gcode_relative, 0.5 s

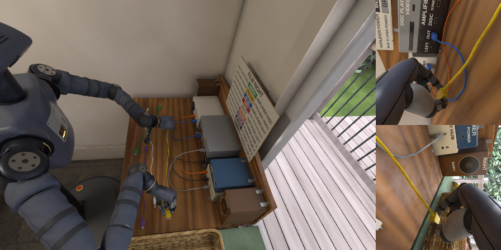R 439 -363 64, -10 -62 -78, 98 -19 2, 6, tips 13 32 124, 15 61 125, 7 45 66, -10 40 59, -21 40 53. L 582 88 63, 27 57 -78, -91 40 -2, 6, tips 14 -31 125, 16 -60 125, 6 -44 66, -10 -41 58, -21 -40 53. Base. Camera 362 -593 870, 30 60 -74, 93 -36 9

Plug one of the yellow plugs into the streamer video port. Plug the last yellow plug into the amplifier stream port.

T1 G91 G1 X57.7 Y13.9 Z71.5 A-0.1 B-0.4 C19.2 S0.0
T1 M100 (thumb) 1.1 6.0 -2.7
T1 M100 (index) 1.0 -5.3 -1.9
T1 M100 (middle) 0.1 0.1 -1.9
T1 M100 (ring) -0.4 0.8 -1.1
T1 M100 (little) -0.6 1.9 -2.3
T2 G91 G1 X40.4 Y-37.4 Z59.3 A-0.1 B-0.2 C-18.1 S0.0
T2 M100 (thumb) 0.0 -5.8 -2.3
T2 M100 (index) 0.6 5.6 -2.3
T2 M100 (middle) 0.1 -1.1 -2.3
T2 M100 (ring) -0.2 -1.4 -1.8
T2 M100 (little) -0.4 -0.9 -1.0
